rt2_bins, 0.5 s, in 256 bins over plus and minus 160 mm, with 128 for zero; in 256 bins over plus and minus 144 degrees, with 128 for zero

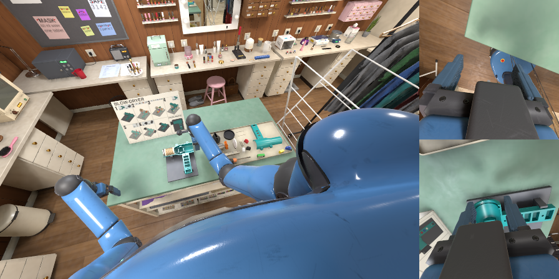R 555 -152 103, 1 1 -100, -98 19 -1, 55. L 441 371 121, 1 0 -100, 1 -100 0, 94. Base. Camera 95 -30 860, 50 -23 -83, -42 -91 0

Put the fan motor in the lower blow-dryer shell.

0 100 31 122 128 128 128 105 128 128 128 128 128 128 0 128 128 128
